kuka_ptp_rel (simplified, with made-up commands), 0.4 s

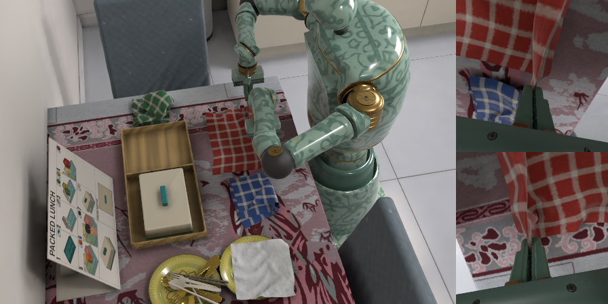R joints 64 50 -71 136 103 -110 -153, 350 -154 74, 0 15 -99, 100 -1 0, 3. L joints 99 28 -102 128 -134 108 155, 357 109 98, 0 14 -99, -100 1 0, 2. Torso joints 249. Base. Camera 675 1277 1629, -10 -61 -79, -98 19 -1

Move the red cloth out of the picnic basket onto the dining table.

R: PTP_REL {A1 0.31, A2 -0.92, A3 0.88, A4 -4.18, A5 -0.36, A6 0.76, A7 -1.57}
R: GRIP(1.4)
L: PTP_REL {A1 1.19, A2 -0.72, A3 -1.51, A4 -7.40, A5 2.05, A6 -3.43, A7 -7.72}
L: GRIP(1.4)
